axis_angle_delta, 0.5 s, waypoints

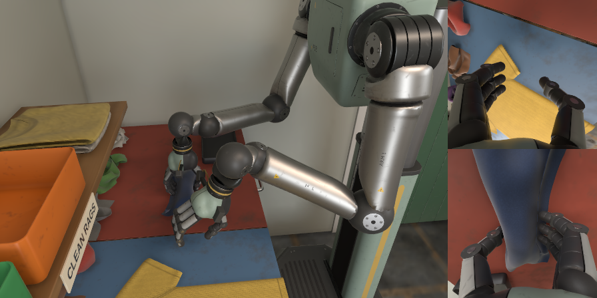R 528 -26 819, 5 -1 -100, 100 -4 5, 54, tips 0 -37 145, 23 36 147, 0 35 147, -23 35 147. L 488 261 903, 42 -1 -91, -88 -27 -40, 59, tips 0 39 145, 23 -37 147, 0 -37 146, -23 -38 147. Base. Camera 444 830 1511, -5 -84 -54, -100 7 -3

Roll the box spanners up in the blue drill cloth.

right position: 0.2 0.0 -0.4; rotation: 0.04 1.00 -0.01 4.8; gripper: 6.4; thumb: 0.0 -0.4 0.0; index: 0.0 0.5 0.0; middle: 0.0 0.5 0.0; ring: 0.0 0.6 0.0
left position: -0.1 0.0 -0.1; gripper: 6.0; thumb: 0.0 0.0 0.0; index: 0.0 0.0 0.0; middle: 0.0 0.0 0.0; ring: 0.0 0.0 0.0
base: -0.1 0.0 0.0
